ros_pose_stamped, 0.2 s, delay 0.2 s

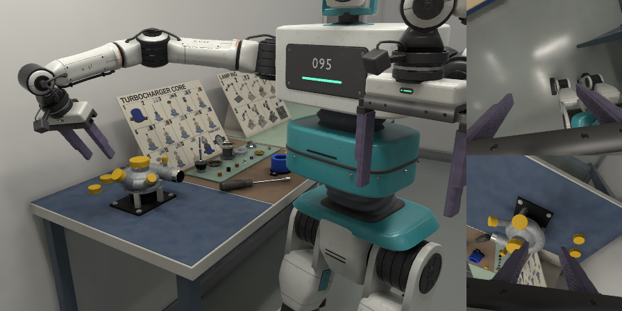R 436 -504 163, -52 -19 -83, 51 -85 -13, 62. L 268 259 251, 0 0 -100, 0 -100 0, 128. Base. Camera 814 539 502, -59 -74 -32, -77 63 -3
right_pose: {position: {x: 0.4357, y: -0.5042, z: 0.1630}, orientation: {x: 0.917, y: 0.275, z: -0.287, w: 0.017}}
right_gripper: {position: 0.0619}
left_pose: {position: {x: 0.2683, y: 0.2591, z: 0.2505}, orientation: {x: 1.000, y: 0.000, z: 0.000, w: 0.000}}
left_gripper: {position: 0.1280}
base: {forward: 0.0000, left: 0.0000, turn_left: 0.000}

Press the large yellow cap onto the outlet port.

right_pose: {position: {x: 0.3971, y: -0.5924, z: 0.1457}, orientation: {x: 0.888, y: 0.311, z: -0.330, w: 0.078}}
left_pose: {position: {x: 0.2683, y: 0.2592, z: 0.2506}, orientation: {x: 1.000, y: 0.000, z: 0.000, w: 0.000}}
base: {forward: -0.0001, left: 0.0000, turn_left: 0.000}
